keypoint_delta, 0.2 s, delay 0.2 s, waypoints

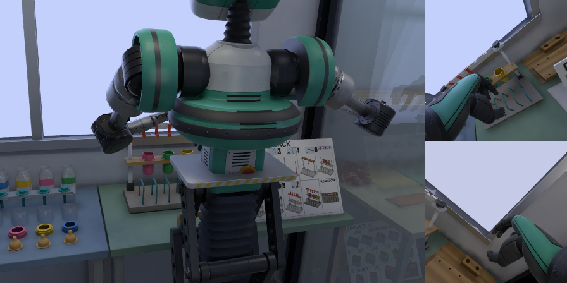R 214 368 1611, -20 91 35, -44 -40 80, 38, tips 15 20 124, 24 73 126, 7 73 125, -9 40 66, -21 39 60. L -24 473 1420, 1 100 1, 33 1 -94, 18, tips 15 -24 124, 16 -70 125, 6 -44 74, -10 -41 66, -22 -39 59. Base. Camera 724, 2 31 95, 100 -6 0

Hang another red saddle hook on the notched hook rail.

R500500500501502496498498503t500500500m500501500r500500500l499500499 L557564440503499499507500490t500499500i499501500m500500500r500500499l501500500 B500500500
